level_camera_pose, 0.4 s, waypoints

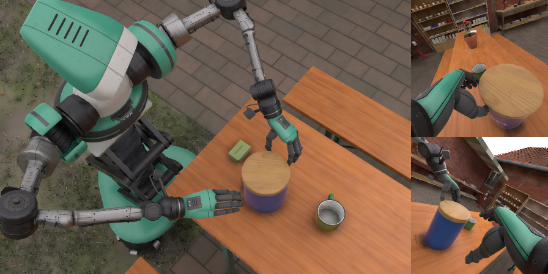R -64 1209 453, 50 84 19, 85 -52 7, 96, tips 15 -12 123, 21 104 125, 4 106 125, -12 107 122, -28 103 103. L 117 1263 622, -17 92 -36, -81 8 58, 59, tips 13 -14 125, 20 -89 126, 4 -88 125, -12 -90 122, -27 -91 108. Camera 1446, -8 87 48, 100 9 0
R484802363550584519585448507096t500500500i500500500m500500500r500500500l500500500 L529816406483592464419508558059t500500500i500500500m500500500r500500500l500500500

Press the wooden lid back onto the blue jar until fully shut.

Ri500502500l500501499 L531813409483592464419508559035t502485498i501513499m500505499r500501500l500499500
